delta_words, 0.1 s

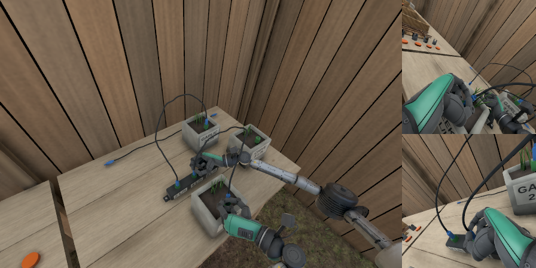R -1 640 424, -72 41 -56, -62 -1 79, 0, tips 18 40 106, 18 57 108, 6 45 63, -10 43 56, -22 42 51. L 116 550 269, -13 34 93, 99 0 14, 0, tips 19 -41 105, 20 -51 106, 7 -43 67, -10 -40 59, -21 -40 54. Base. Camera 722, 4 70 71, 100 -5 0

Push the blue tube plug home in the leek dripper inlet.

R right 1 down 2 away 1 tipaway 0t502516490i504484490m500500500r500499500l500500500 L down 1 away 2 tipaway 0t501484490i503514491m500500497r500499498l500499498 B500500500
